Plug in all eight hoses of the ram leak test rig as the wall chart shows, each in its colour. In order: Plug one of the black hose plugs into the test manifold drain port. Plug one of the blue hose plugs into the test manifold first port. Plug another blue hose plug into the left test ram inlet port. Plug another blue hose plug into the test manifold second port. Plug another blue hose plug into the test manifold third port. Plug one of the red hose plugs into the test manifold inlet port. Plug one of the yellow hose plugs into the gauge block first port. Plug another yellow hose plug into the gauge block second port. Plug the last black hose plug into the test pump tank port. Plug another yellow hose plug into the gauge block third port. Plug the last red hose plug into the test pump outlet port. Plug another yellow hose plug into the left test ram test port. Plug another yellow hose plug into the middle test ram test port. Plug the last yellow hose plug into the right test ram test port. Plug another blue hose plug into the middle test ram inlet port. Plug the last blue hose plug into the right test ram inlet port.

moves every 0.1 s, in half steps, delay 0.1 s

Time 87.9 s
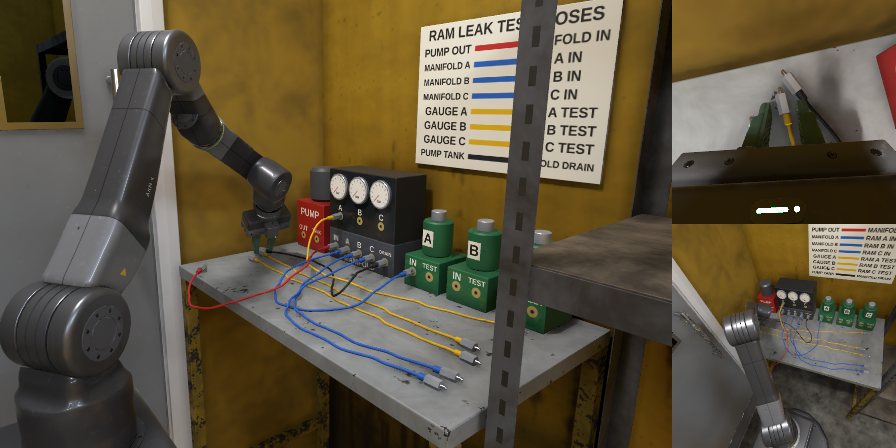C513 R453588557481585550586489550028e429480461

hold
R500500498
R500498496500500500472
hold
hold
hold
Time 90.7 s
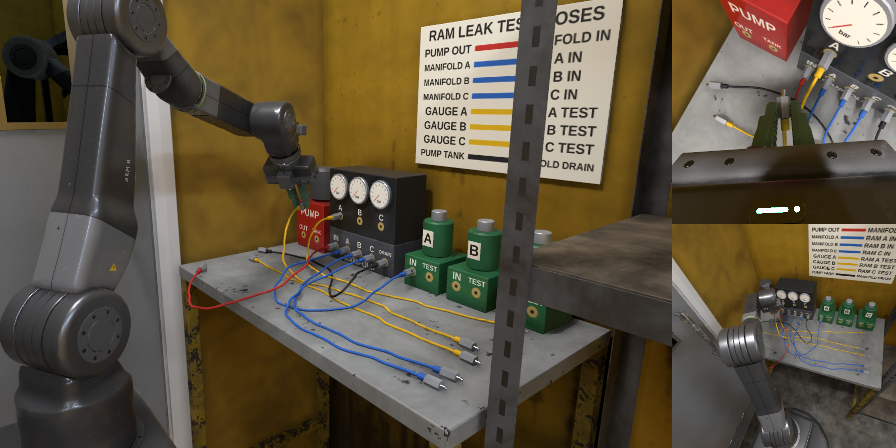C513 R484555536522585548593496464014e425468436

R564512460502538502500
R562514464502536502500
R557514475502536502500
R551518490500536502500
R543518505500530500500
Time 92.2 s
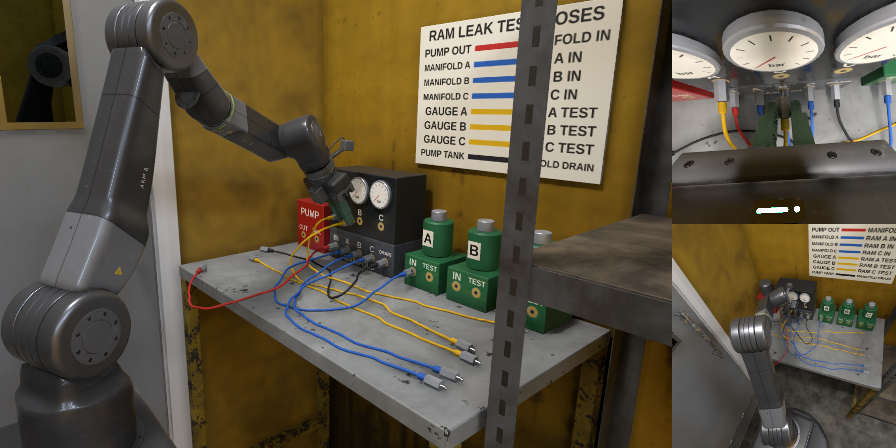C513 R507562531540585533564500423014e433473445

R516498512
R516498512
R515498510
R518498512
R518498514
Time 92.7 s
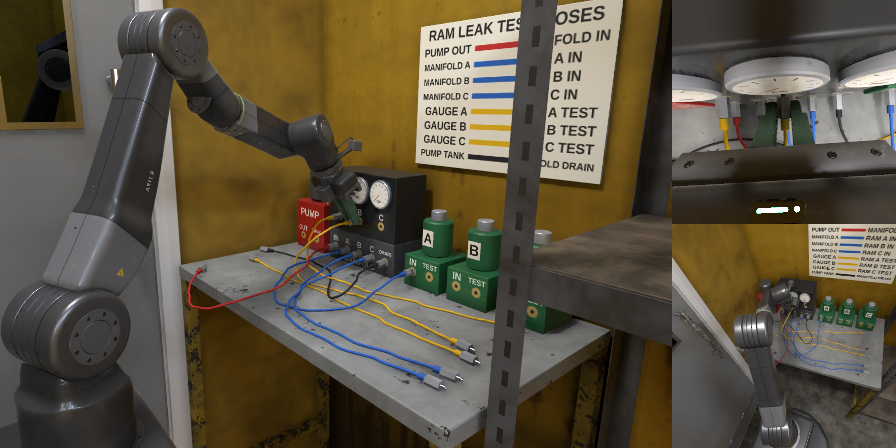C513 R511563534538587532564500423014e435475449

R516498512
hold
hold
R502498500
R498500496
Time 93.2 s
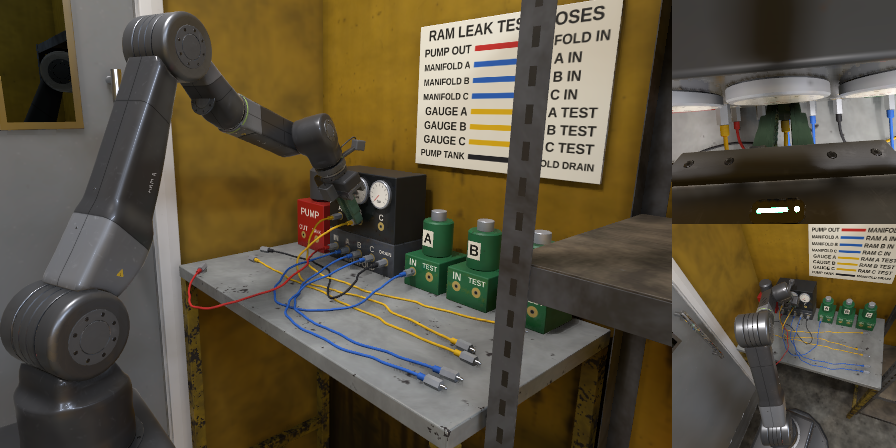C513 R512562535538587532564500423013e436476450

R495498495
hold
hold
R500498496500500500514
R502498498500500500512
hold
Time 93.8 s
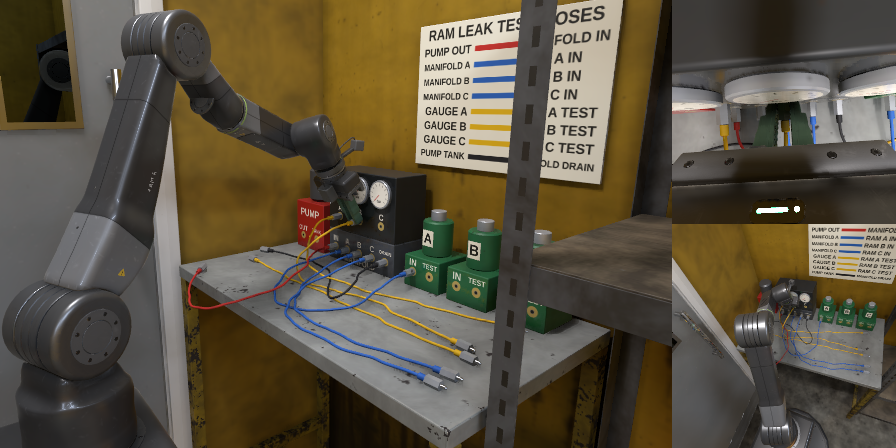C513 R512563535539586533564500423013e436475450

hold
hold
hold
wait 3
R496492497
R491484493500498500500
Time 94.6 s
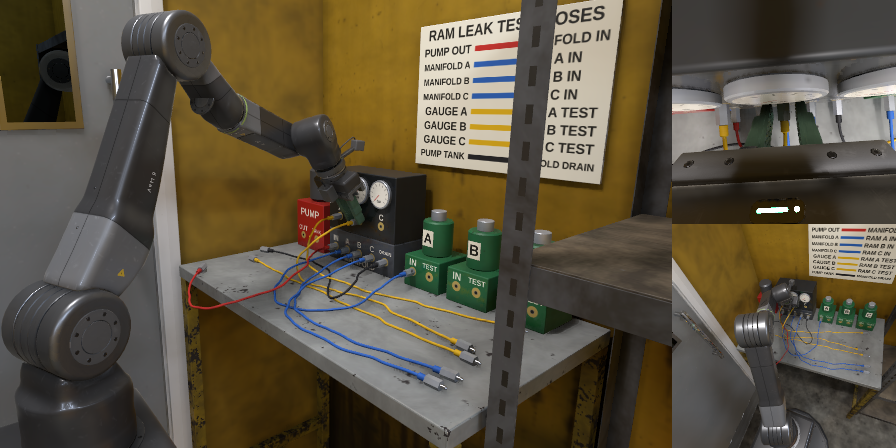C513 R512562535539586533564500423025e436475450

R484472488500490500500
R478466483500484500500
R466464484500476500500
R450468490498468500500
R437478498498462500500
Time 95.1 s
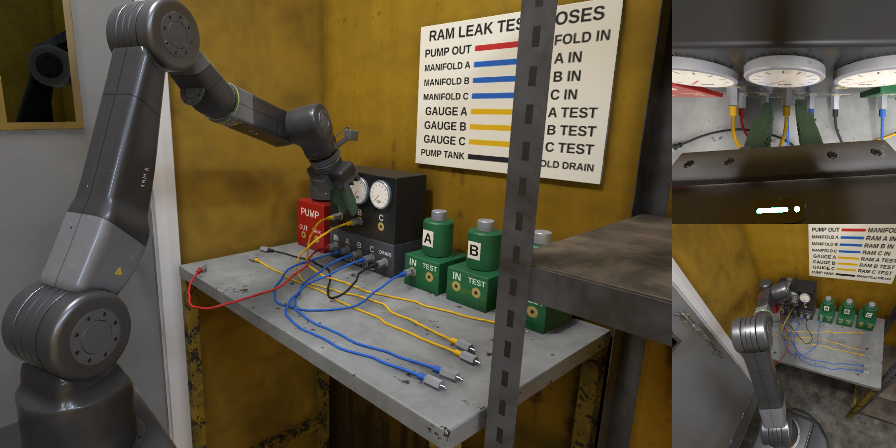C513 R506555532534586538574500433025e431471442

R430486505498462500500
R425492509500462502500
R421492512500462502500
R423492511498462500500
R423494511498460500500
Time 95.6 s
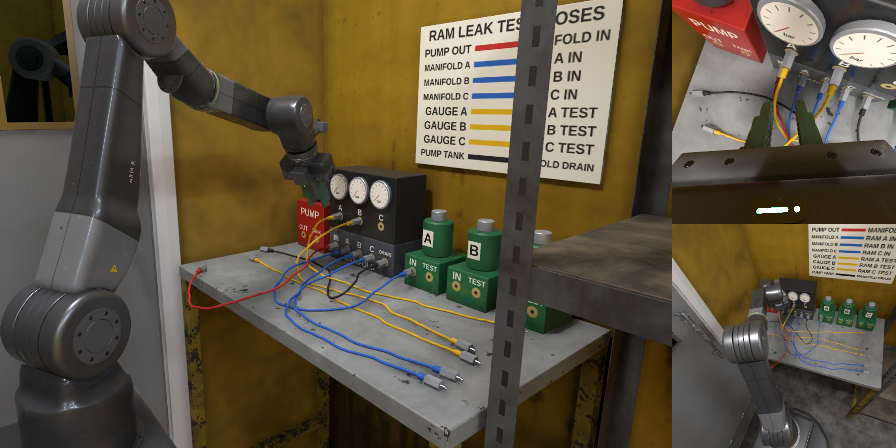C513 R489552534520586546592500460025e426468437

R428494517500460502500
R434494524500462502500
R450496538498462500500
R466498554498462500500
R480500565500462502500
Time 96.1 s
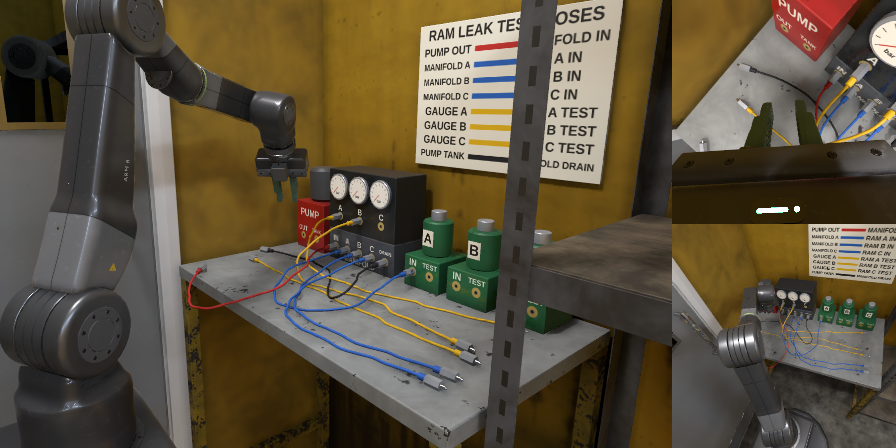C513 R471551541503587549600499495025e424468437

R486502568500462502500
R487510558500462500500
R487522546500462500500
R486532530500462500500
R484542518500462500500
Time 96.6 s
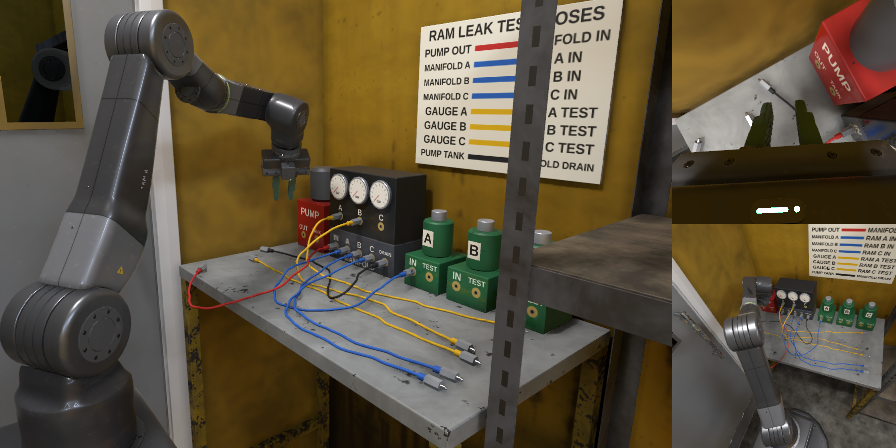C513 R466554557486588546595500530025e430476453

R483546510500462500500
R483548508500462500500
R483548508500462500500
R483548508500462500500
R483548508500462500500
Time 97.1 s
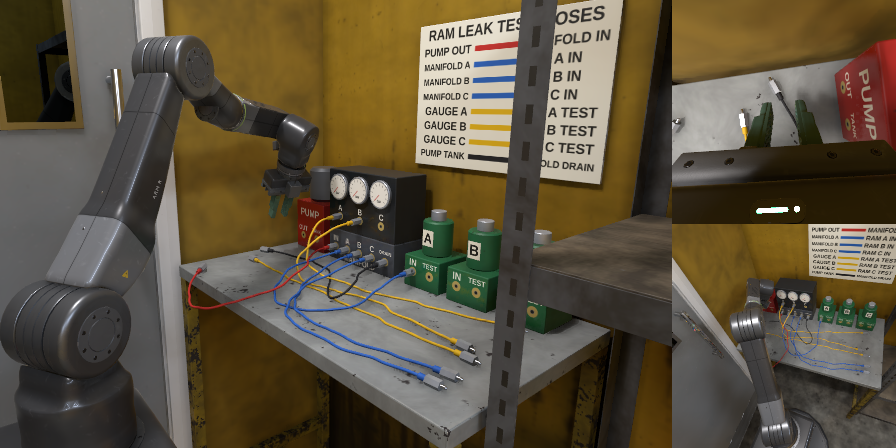C513 R462567562471588537579500562025e434483464

R483548508500462500500
R483544508500464500500
R487538506500468498500
R490528503500478498500
R494518501500486500500
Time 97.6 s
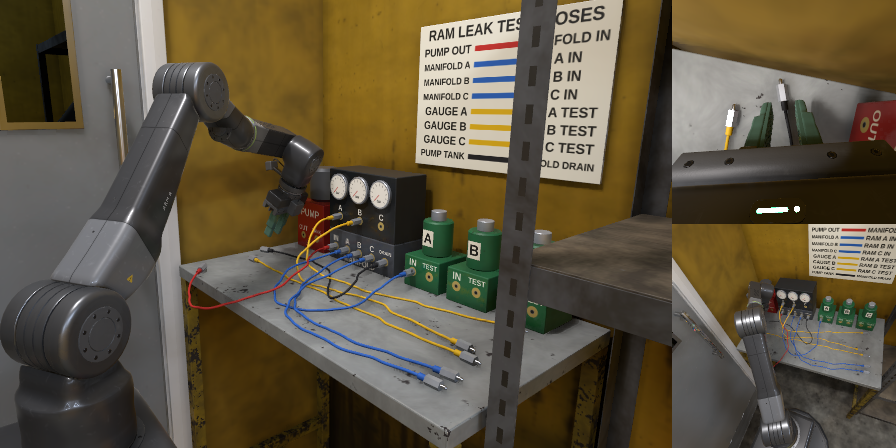C513 R458580565460588524552500586025e438493475

hold
R500500498
hold
hold
R494506501
R490516503
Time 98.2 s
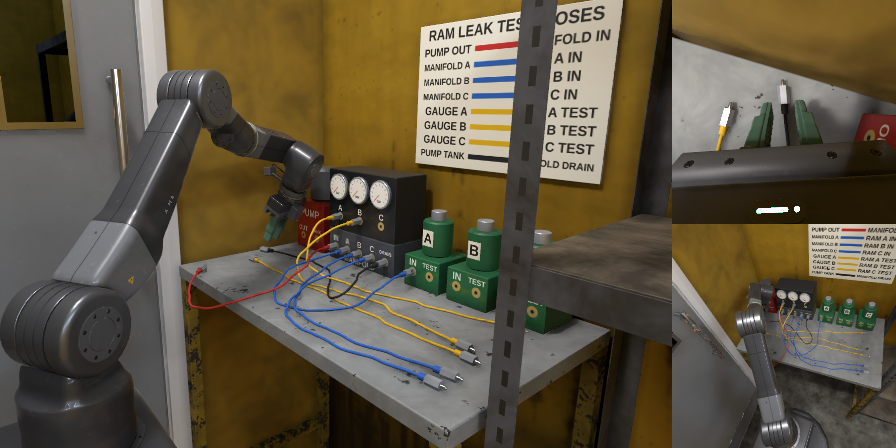C513 R457582565459588523548500588025e438494476

R485528506
R481534506
R483530506
R490518503500502500500
R496506499
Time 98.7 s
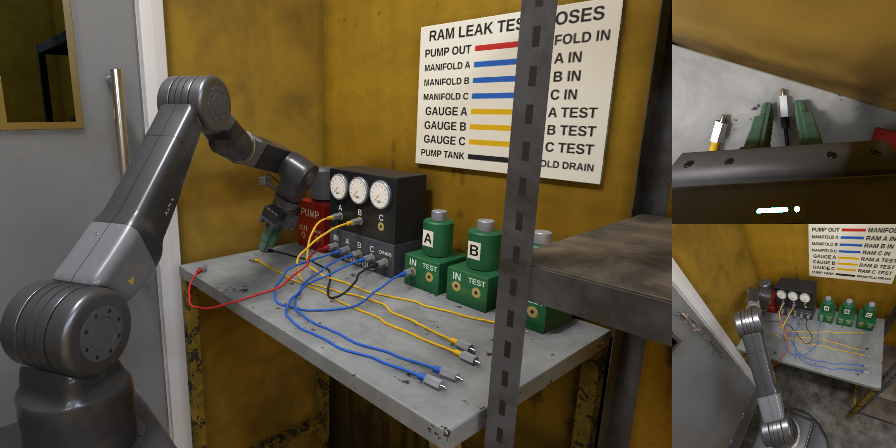C513 R453590567459588522548500588025e437497479

hold
hold
R502498498500500500475
hold
R500498498
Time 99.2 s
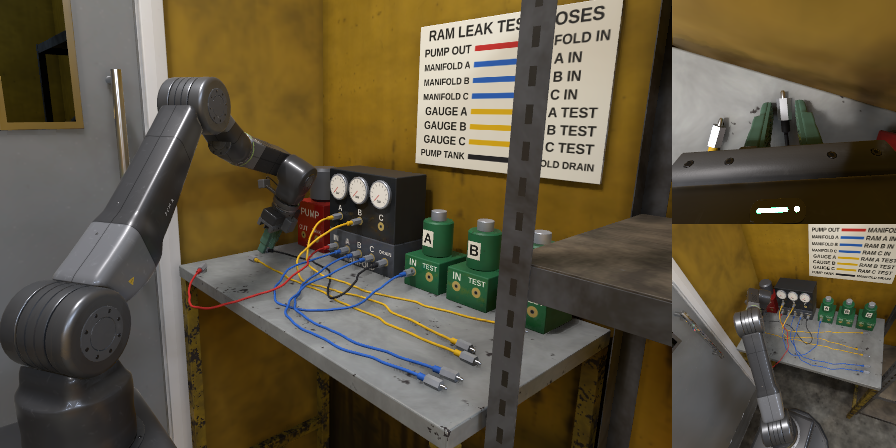C513 R453590567459588523549500587019e437497479

hold
hold
hold
R502490498
R502484498502502500500
R503478496502510500500
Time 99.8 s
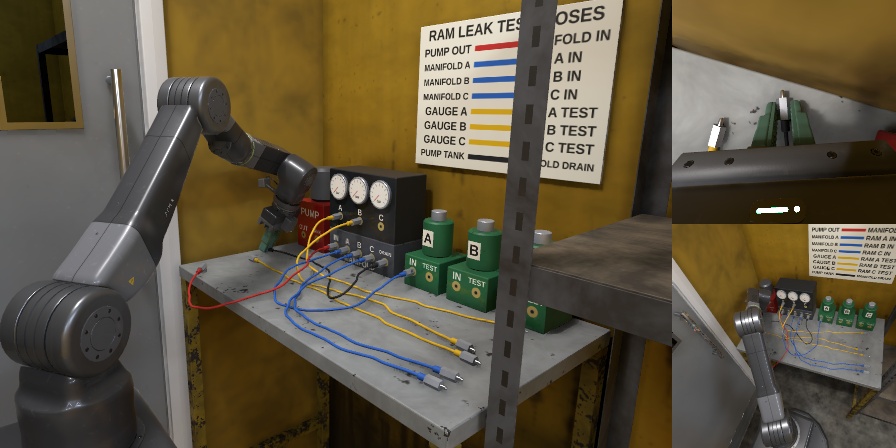C513 R453589567459588523549500587015e437497479

R507474493500518500500
R513474492500528500500
R515476490500534500500
R517478490500538500500
R517480490500538500500
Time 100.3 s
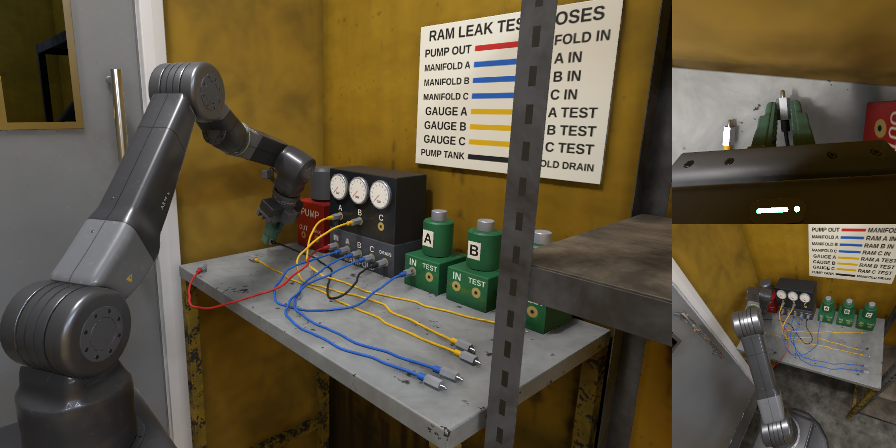C513 R456583566467588533570500571015e435490472

R517482490500538500500
R517480490500540498500
R517478490500540498500
R517480490500538500500
R519482490500538500500
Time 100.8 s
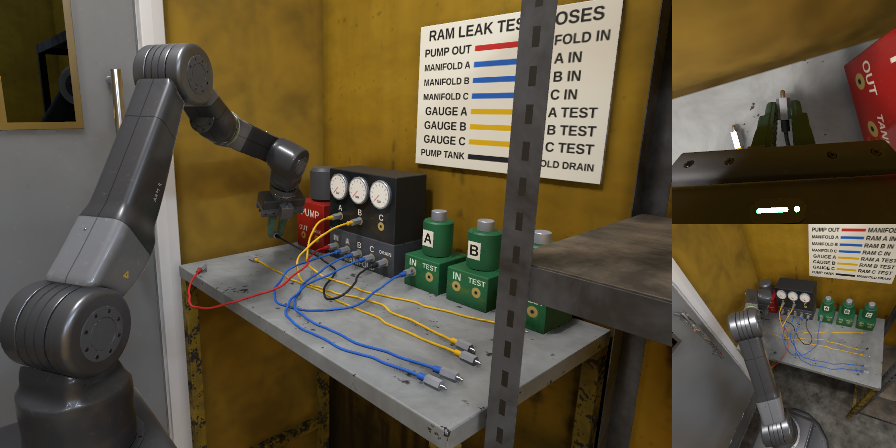C513 R461578563481588542591500541015e432484465

R519486490500538500500
R521490489502538500500
R523496487500540500500
R523498487500540500500
R523500487500538498500
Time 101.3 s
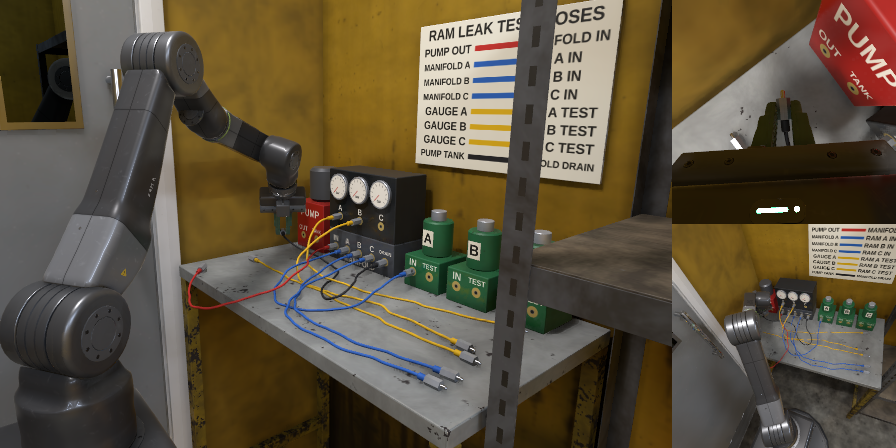C513 R466576561495588546600500510015e430481462

R525502487500538498500
R525502487500540500500
R523502489502540500500
R519504492502538500500
R516504496500538500500
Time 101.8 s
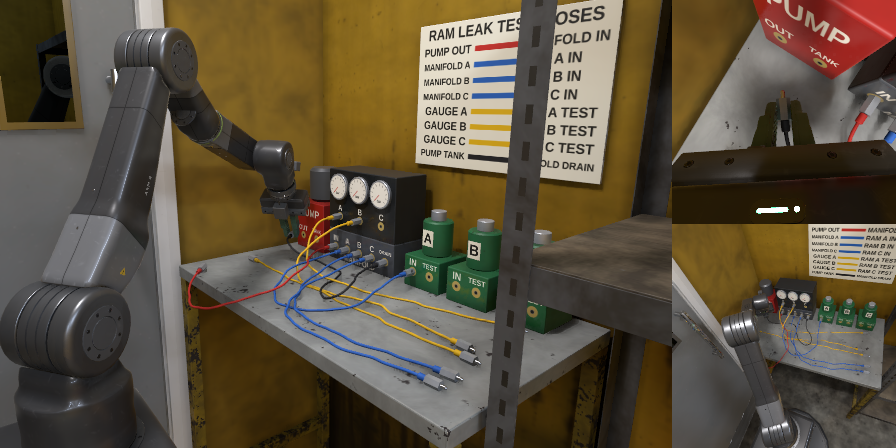C513 R473578559512588545596500474015e428480461

R514506502500540500500
R513508506500540500500
R513510506500538500500
R511510507500538500500
R511510507500538498500
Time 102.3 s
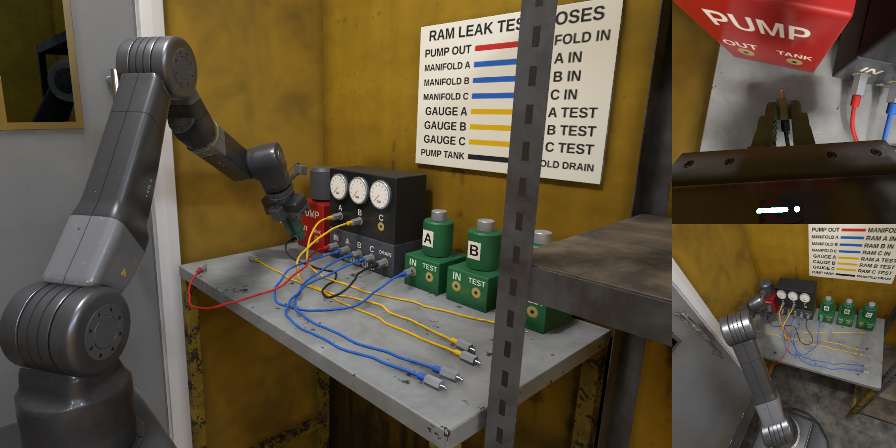C513 R477580560528589537579500439015e426483466

R511510507502534498500
R513508508502526500500
R511504507500516500500
R508502503500510500500
R502500502
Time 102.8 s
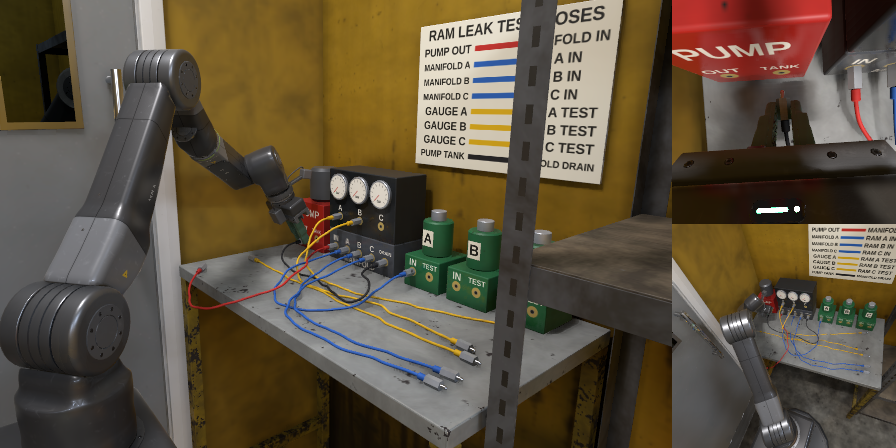C513 R479583563536588530564500423015e426487471

hold
R500498498
hold
R502498498
R506498503500500502500
R511500509498500502500
R516500512
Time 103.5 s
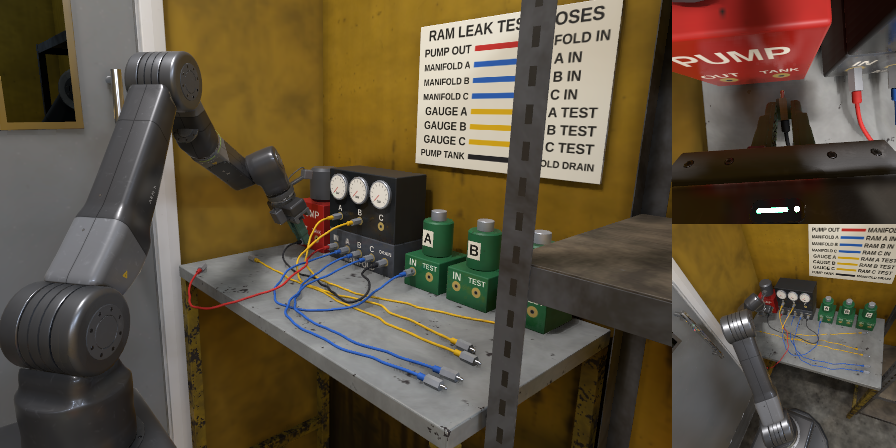C513 R481583564536589530564500423015e427488472

R518498512
R518498512
R515498510
R516498512
R518498514
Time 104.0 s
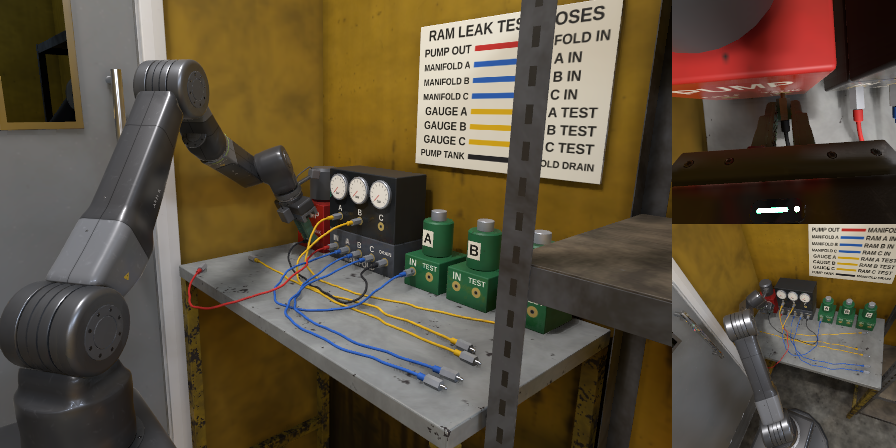C513 R484583567535589528564499423015e429491475

R516498512
hold
hold
hold
R502498502
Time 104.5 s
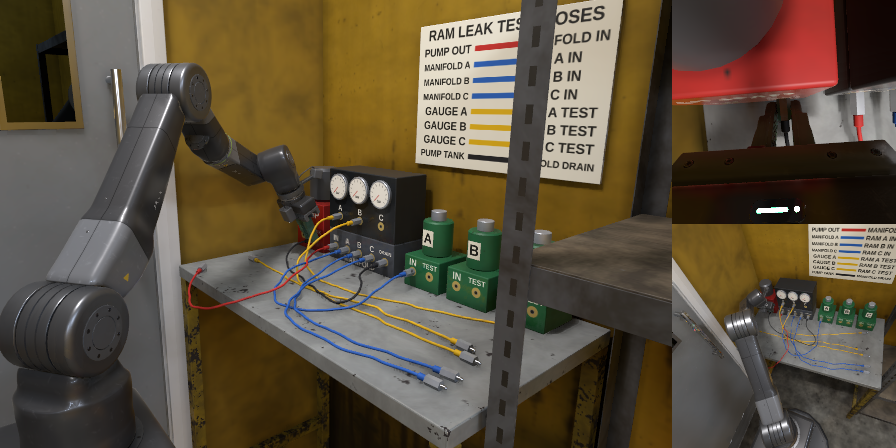C513 R485583567534590528564499423015e430492476

R496498497
R495498495
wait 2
R500498496500500500514
R502498498500500500510
hold
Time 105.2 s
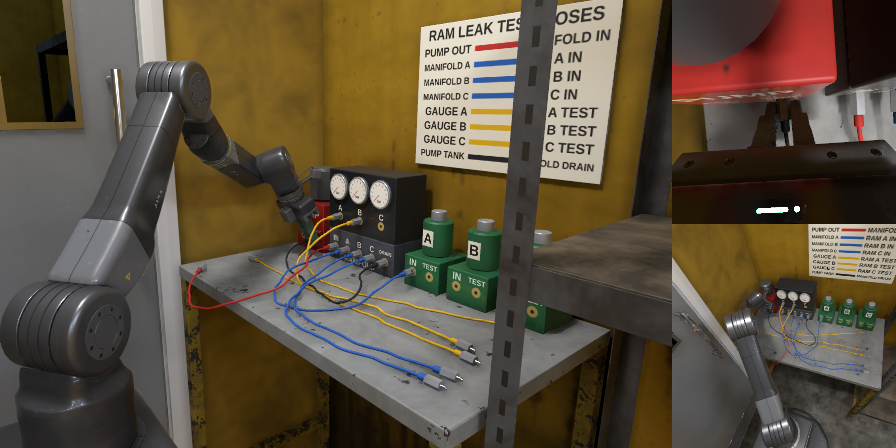C513 R485583567536589529564500423015e429491475

hold
hold
hold
hold
R498490496
R493484493500498500500
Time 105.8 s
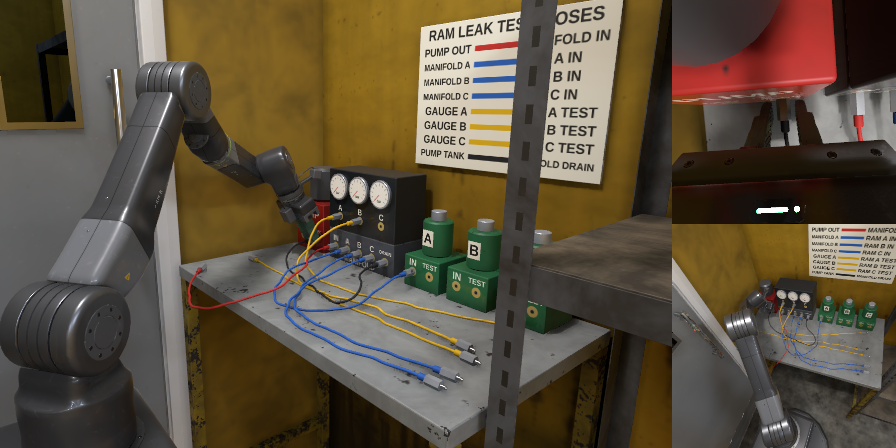C513 R485583567536589529564500423025e429491475

R486472488502490500500
R480466482502482500500
R473462475502474500500
R468466470500466498500
R461472464502462498500
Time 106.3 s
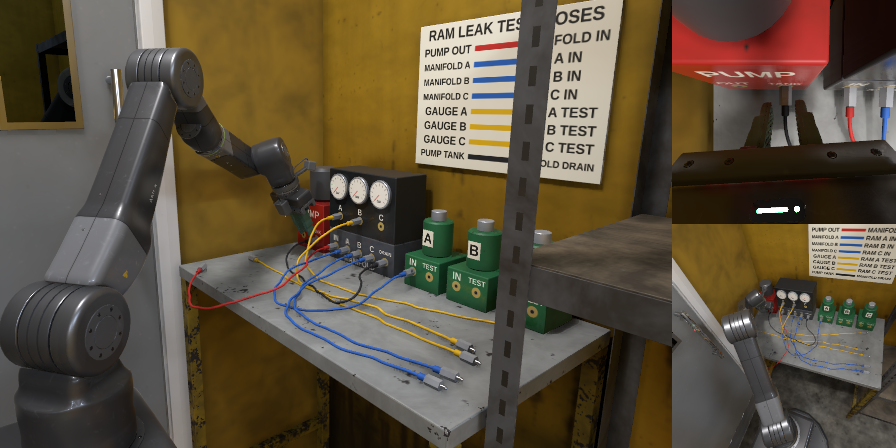C513 R480576563531588535575500434025e427483466

R455480461502460500500
R451484460502460500500
R450484458500462500500
R450484456502462500500
R450486458502460500500
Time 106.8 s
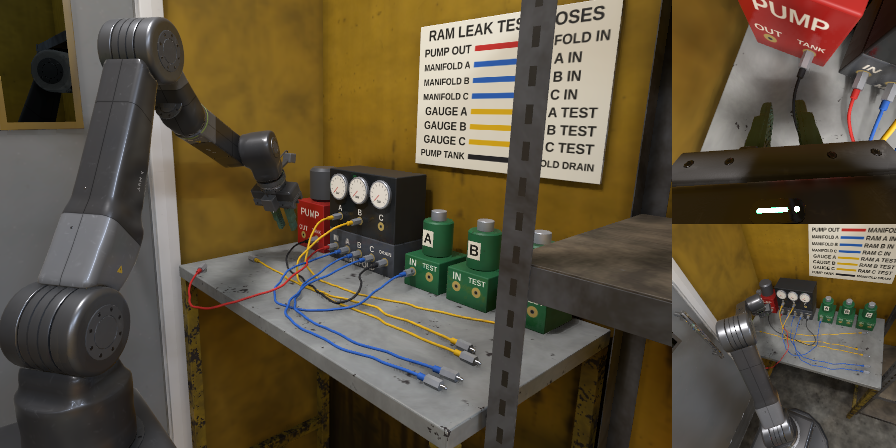C513 R469572555519588544592500462025e423476455

R457488465502460500500
R469490476500460500500
R489494489500460500500
R504498503502460502500
R509506507502460502500
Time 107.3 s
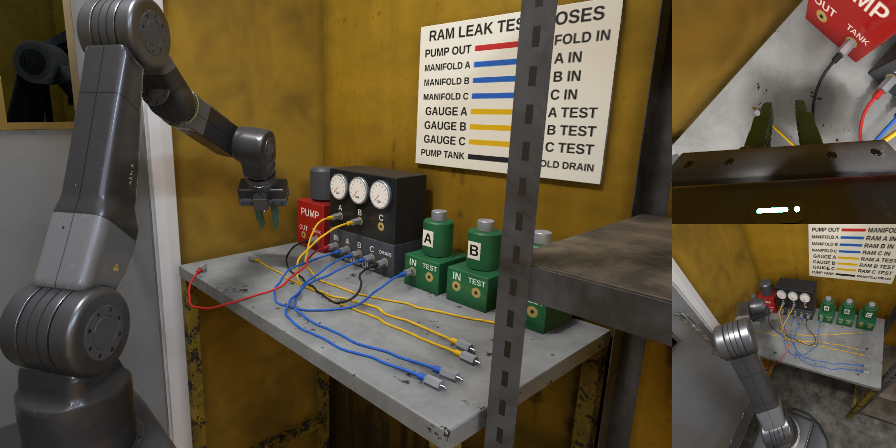C513 R459569547502587550600499498025e423471446

R502516504502460500500
R491524493502460500500
R480528484502460502500
R475530479502460502500
R473530477502460502500
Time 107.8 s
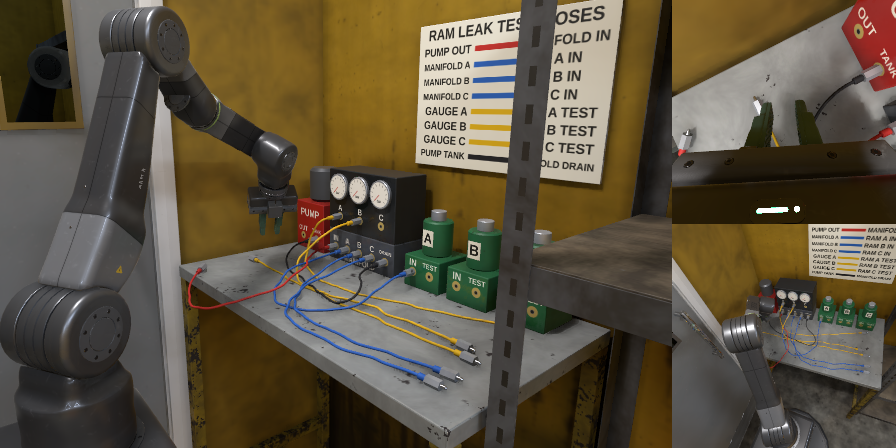C513 R458574547483586548594500534025e428474450

R477526479502464500500
R480524482500468500500
R484518486500476502500
R491510491500484502500
R495502493
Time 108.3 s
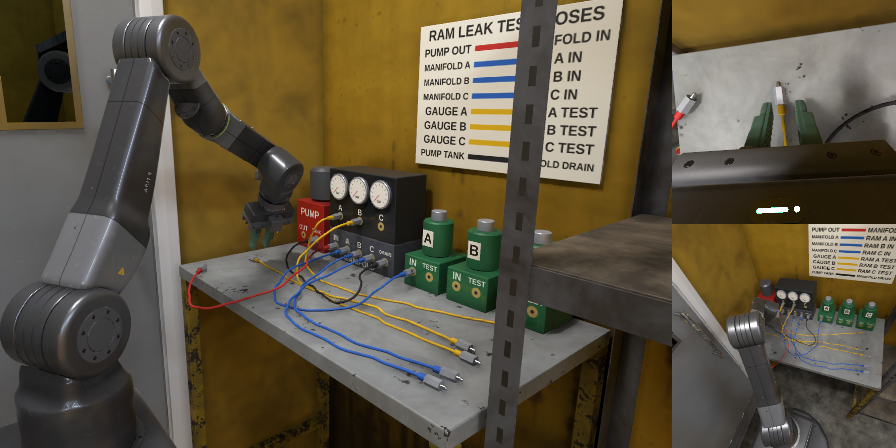C513 R452582543467585541578500562025e431477454

hold
hold
hold
R496508502
R493516507
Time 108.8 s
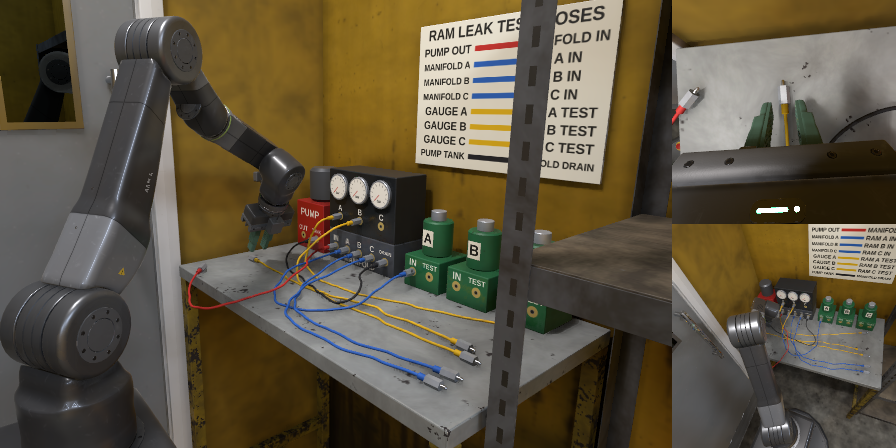C513 R452582543466585541577500564025e432477455

R488528514
R486532516
R487528512
R493518507
R496506502
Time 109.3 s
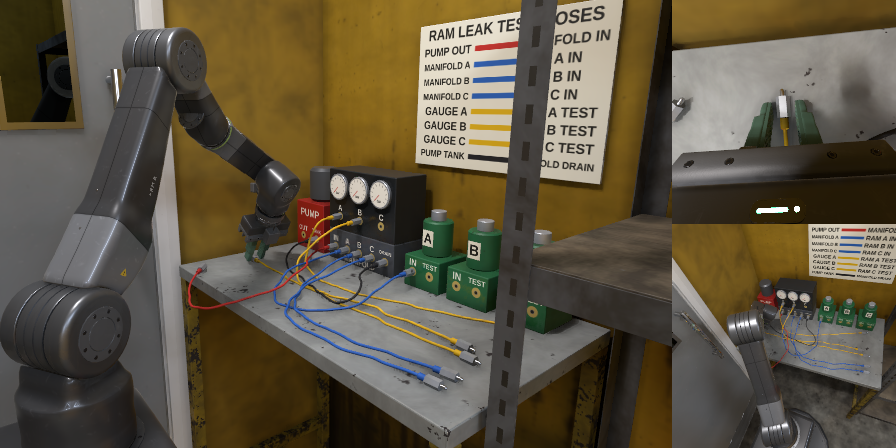C513 R449590547466585541577500564025e432480460

R498500498
hold
R500498496502500500475
hold
R500498498
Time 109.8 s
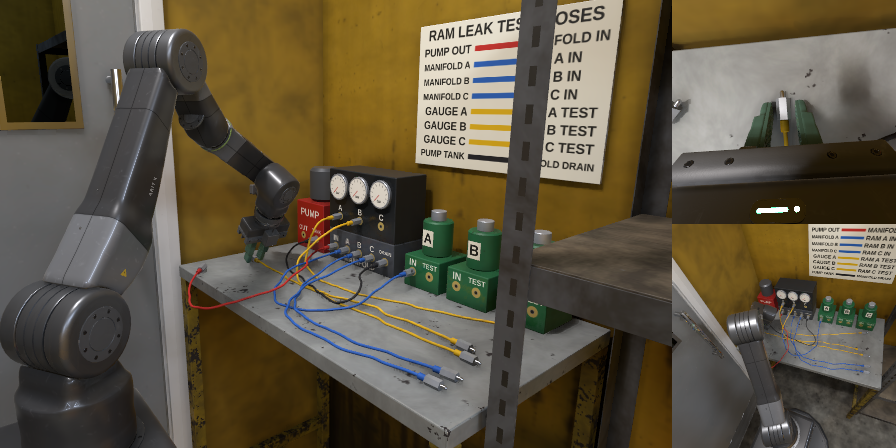C513 R449590547466585541577500564025e432480460

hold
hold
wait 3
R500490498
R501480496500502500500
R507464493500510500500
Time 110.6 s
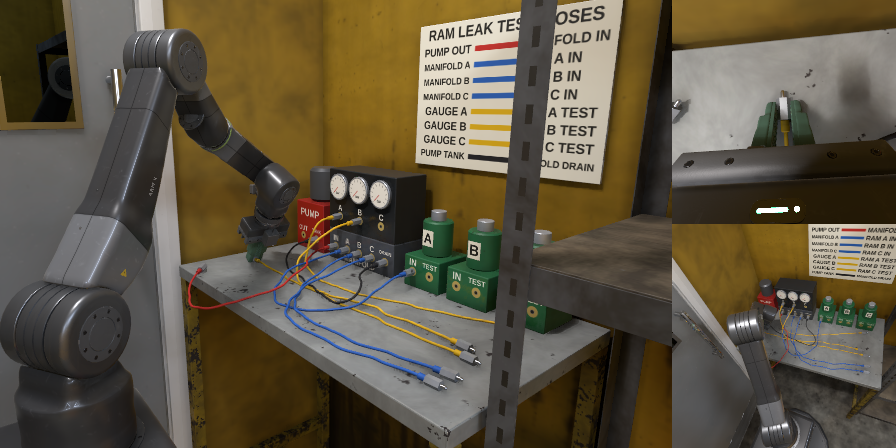C513 R449589547466585541577500563015e431479459

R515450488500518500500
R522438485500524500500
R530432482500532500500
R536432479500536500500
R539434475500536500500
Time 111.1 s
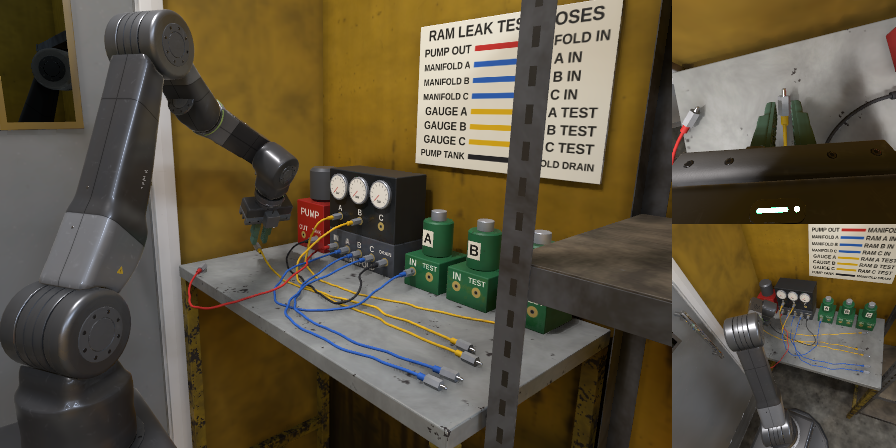C513 R454575544476585547589500545016e428472447

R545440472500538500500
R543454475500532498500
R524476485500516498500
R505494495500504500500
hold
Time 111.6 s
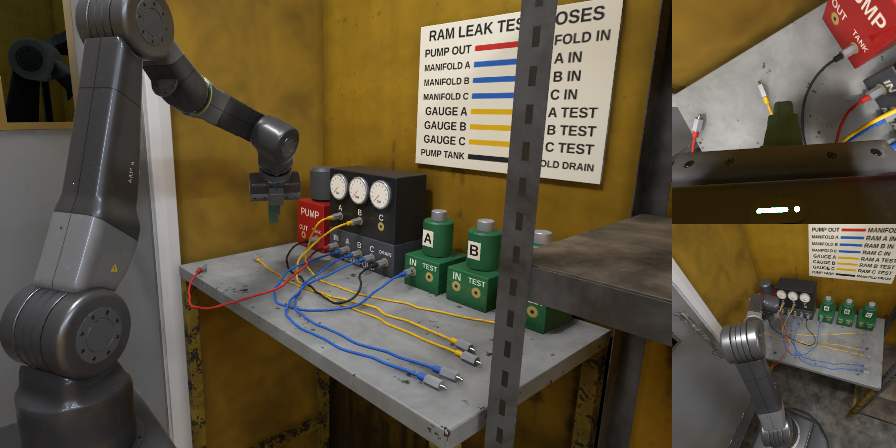C513 R463563538488585552598500522000e426469439

hold
R494510501500496500514
R486524504500490500521
R475544507500482500500
R465558510500474500525
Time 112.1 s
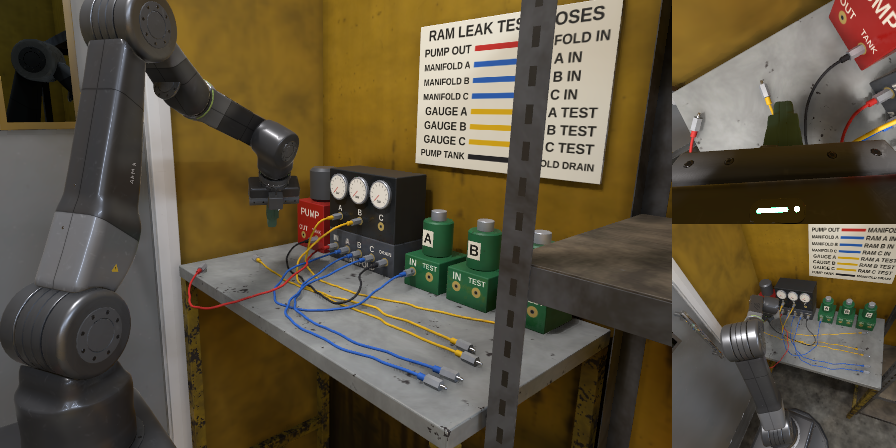C513 R461567539486585551596500527000e426470440

R463562513500470500500
R467556512502470500500
R477540509502478500500
R484522504500486500500
R492508499
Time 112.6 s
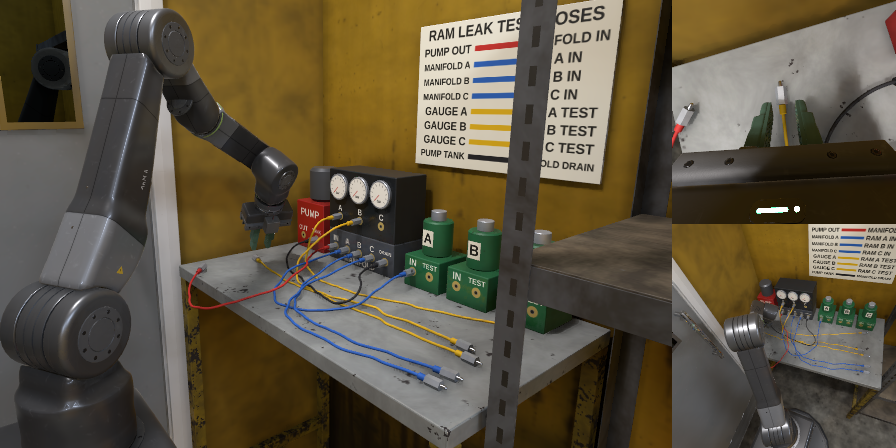C513 R453582543474585546587500549025e429475452

hold
hold
hold
R498506502
R495516507
R491528511
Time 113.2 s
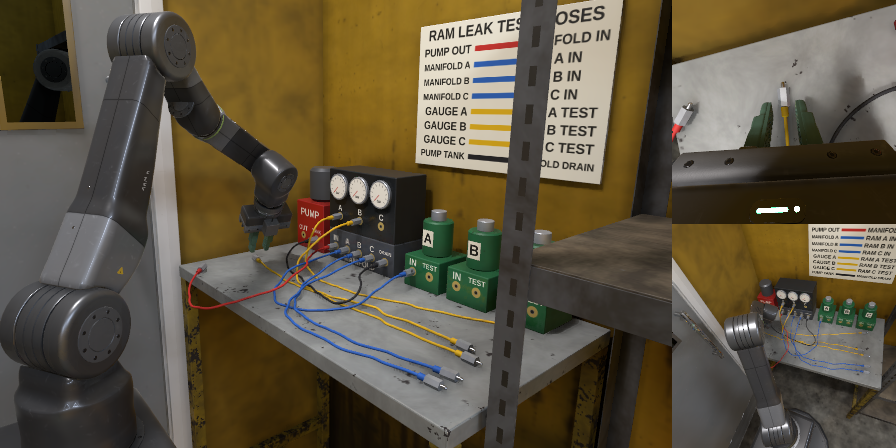C513 R452584544474585546587500550025e430476453

R490532515
R492526513
R493516507
R496506502
hold
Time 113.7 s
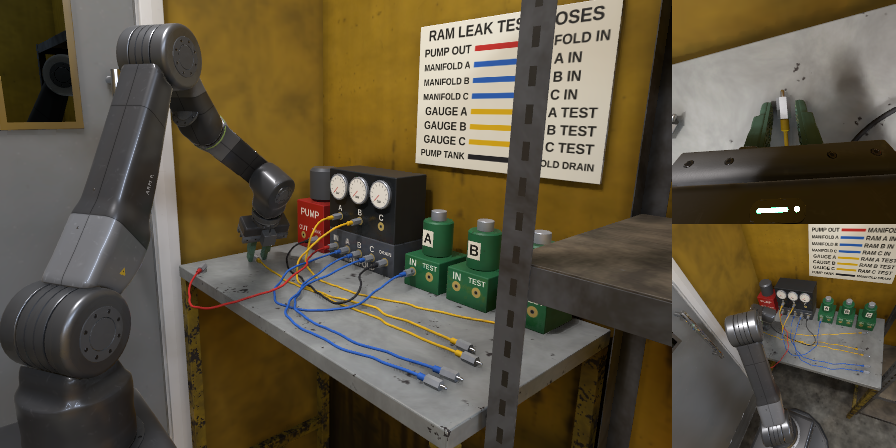C513 R450590547474585546587500550025e430478458

hold
R500498498500500500475
hold
hold
hold
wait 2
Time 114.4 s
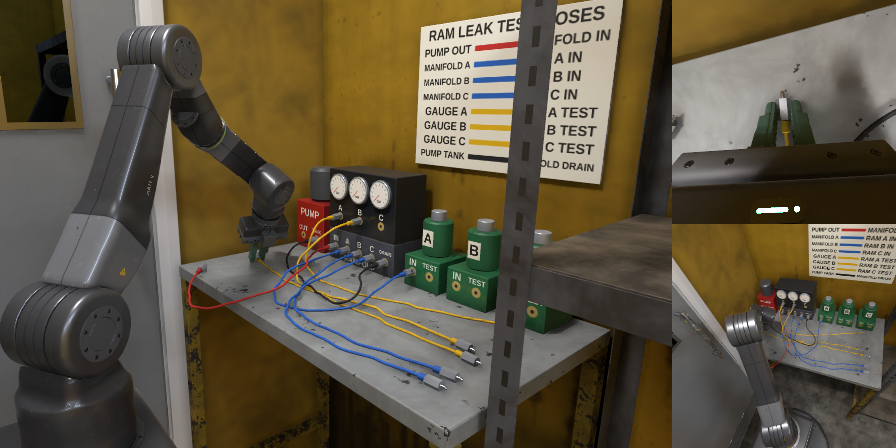C513 R450590547474585546587500550015e430479458

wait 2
R501490496
R503480496502504500500
R509464493502510500500
R515448488500516500500
R524434483500524500500
R532428478500532500500
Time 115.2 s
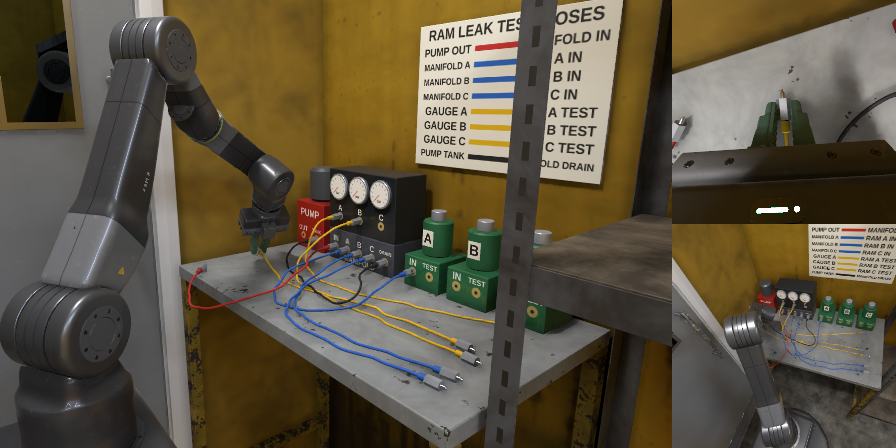C513 R452583546477585548590500544015e429476454

R539428475500536500500
R545430472500536500500
R553438469500536500500
R558446465500536500500
R562450462500536500500
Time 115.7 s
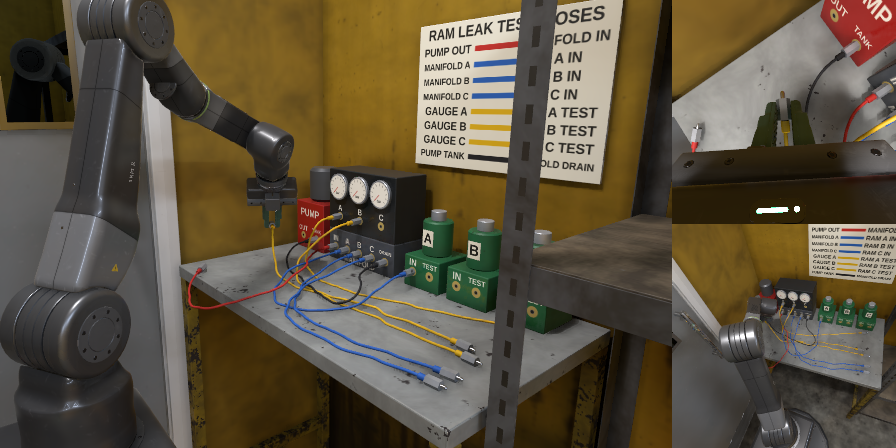C513 R463565539493585553599500513015e425469439

R566452462500536498500
R568460461500536498500
R570470459500536500500
R571484457500538500500
R573498457500538500500
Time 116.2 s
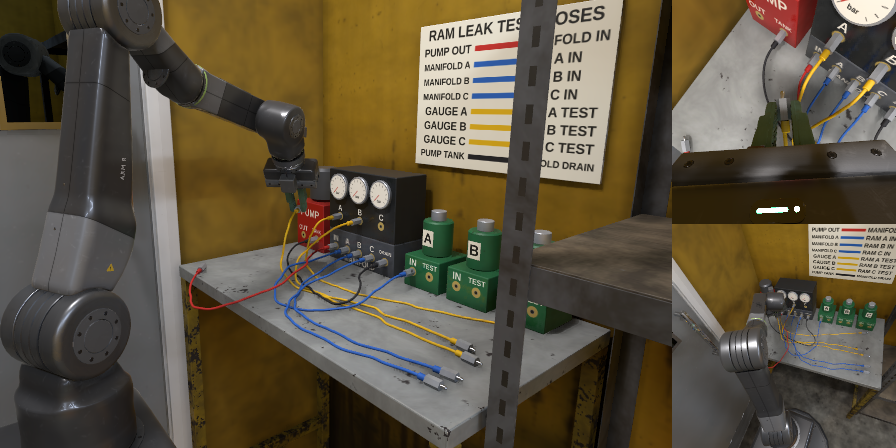C513 R481554529510585552598500480015e424466430

R576510459500536498500
R577516456500536498500
R575516457500536500500
R574516459500536500500
R569518471500536500500
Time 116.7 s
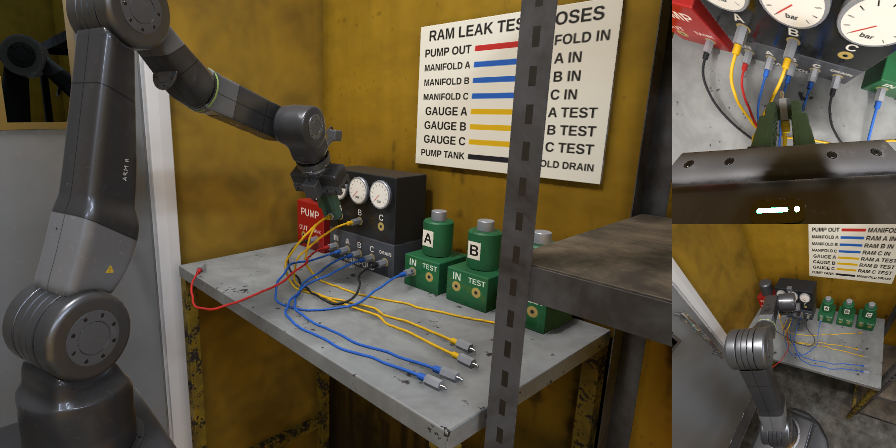C513 R503557516528585545584501445015e429467431

R563520484500536500500
R551520502500532498500
R538518513500524498500
R524512515500516498500
R515506508500508500500
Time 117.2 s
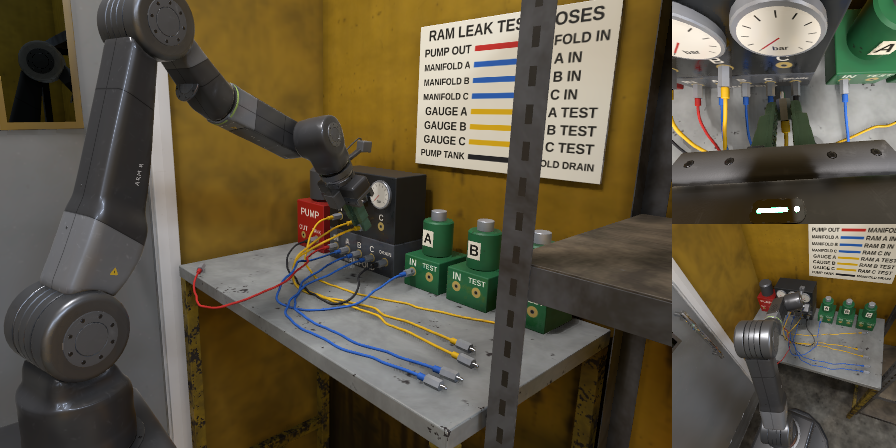C513 R516562515539585536567500425015e434470437

hold
R500500500
hold
hold
hold
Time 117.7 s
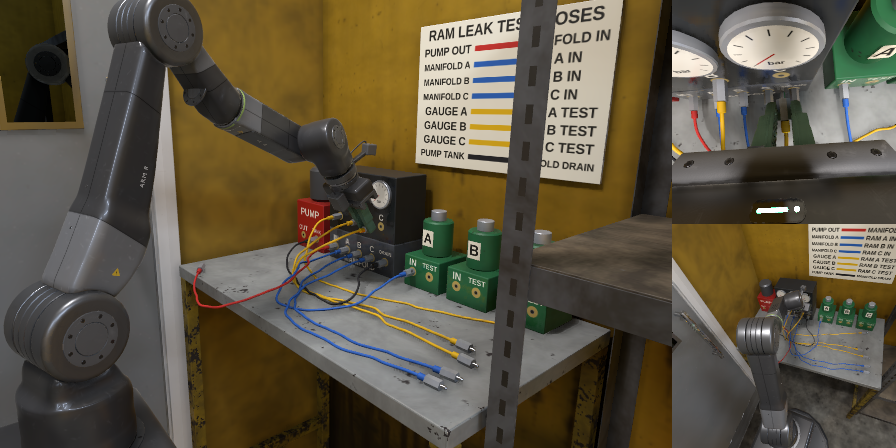C513 R518563516540585534564500423015e436471439

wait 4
R505498505498500500500
R511498511
R516498512
R516498512
R516500512
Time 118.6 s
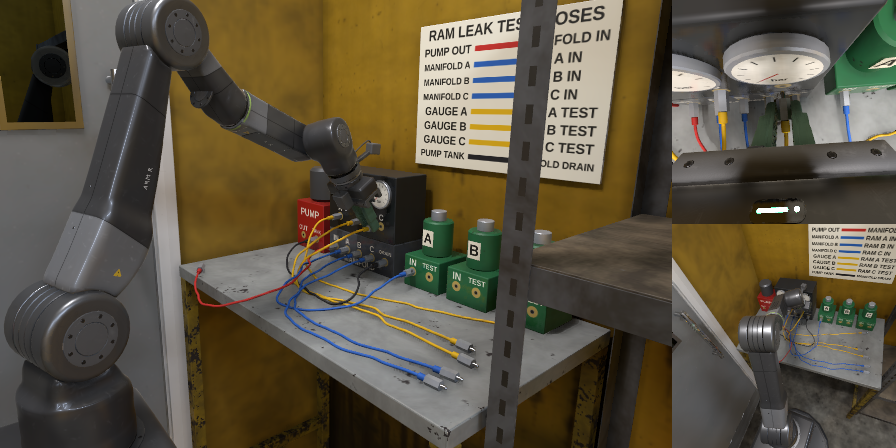C513 R521563519540585533564500423015e438473442

R516498512
R516498512
R516498514502500500500
R516498514
hold
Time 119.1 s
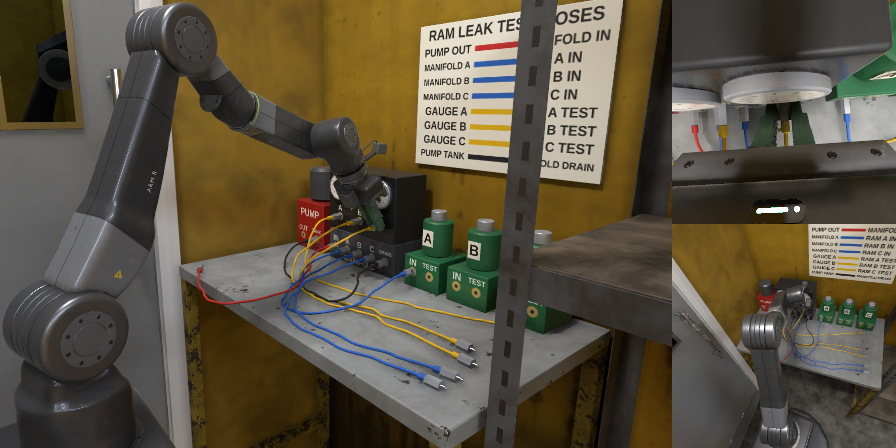C513 R524563521539587532564500423015e440474445

hold
R502498502
R496498497
R493498495
hold
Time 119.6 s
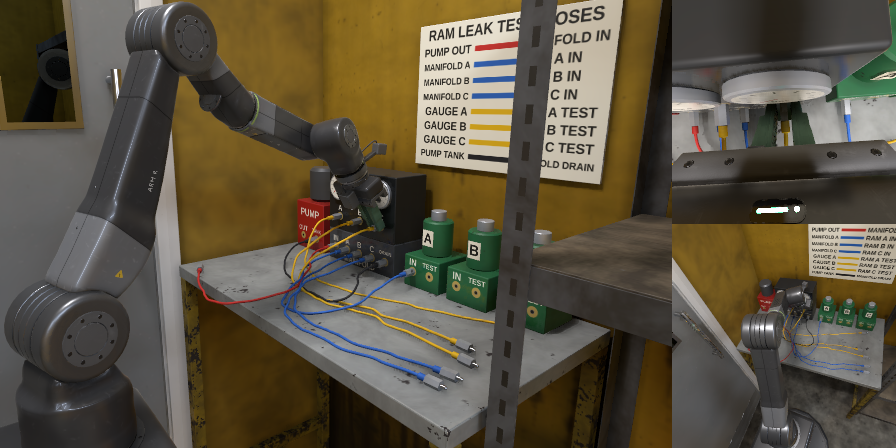C513 R524563521540586533564500423015e440474444

hold
R498498498500500500514
R500496500500500500510
hold
hold
hold
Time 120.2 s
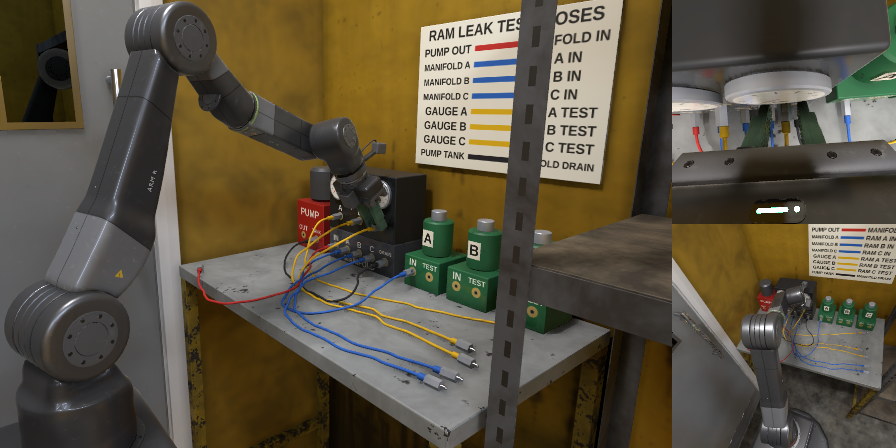C513 R524563521540585533564500423026e440474444

hold
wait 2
R495492495
R491484491500498500500
R478472485500496500500
R465466478500492500500
